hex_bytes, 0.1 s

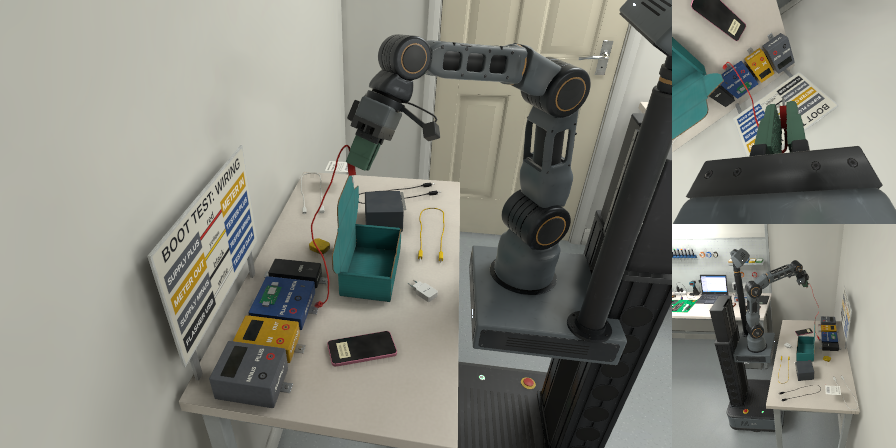R 26 402 787, -42 85 -31, -32 -46 -83, 11. Base. Camera 1682, -2 56 83, 100 4 0

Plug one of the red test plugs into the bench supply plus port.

90778A7BE8017D07A4FFB800800800
